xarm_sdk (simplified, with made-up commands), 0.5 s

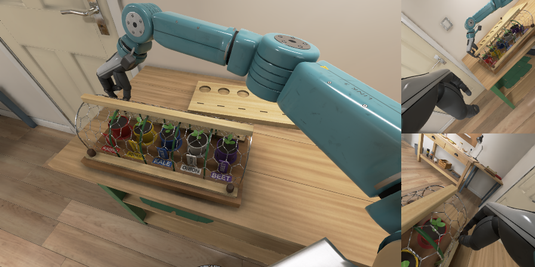R 640 55 87, -12 9 -99, 58 82 0, 4, tips 15 33 124, 16 59 126, 7 45 63. L 448 382 238, 0 0 -100, -77 64 0, 15, tips 15 -25 124, 15 -68 125, 6 -43 74. Base. Head -20 50. Camera 201 -26 400, 60 -22 -77, -34 -94 0
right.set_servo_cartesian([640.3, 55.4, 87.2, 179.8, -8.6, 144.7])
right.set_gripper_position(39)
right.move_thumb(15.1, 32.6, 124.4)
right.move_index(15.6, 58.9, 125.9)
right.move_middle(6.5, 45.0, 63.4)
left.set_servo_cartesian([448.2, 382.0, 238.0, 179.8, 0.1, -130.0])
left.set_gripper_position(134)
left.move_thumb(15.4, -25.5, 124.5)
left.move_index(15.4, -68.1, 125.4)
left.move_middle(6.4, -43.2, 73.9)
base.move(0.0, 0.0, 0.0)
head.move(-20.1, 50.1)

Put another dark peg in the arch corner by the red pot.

right.set_servo_cartesian([642.5, 55.7, 78.8, 179.8, -8.6, 144.7])
right.set_gripper_position(0)
right.move_thumb(16.0, 41.4, 122.3)
right.move_index(16.8, 50.7, 123.0)
right.move_middle(6.5, 44.9, 63.2)
left.set_servo_cartesian([448.3, 382.0, 238.0, 179.8, 0.1, -130.0])
left.set_gripper_position(137)
left.move_thumb(15.5, -25.6, 124.5)
left.move_index(15.8, -68.0, 125.7)
left.move_middle(6.4, -43.0, 74.1)
head.move(-20.0, 50.1)
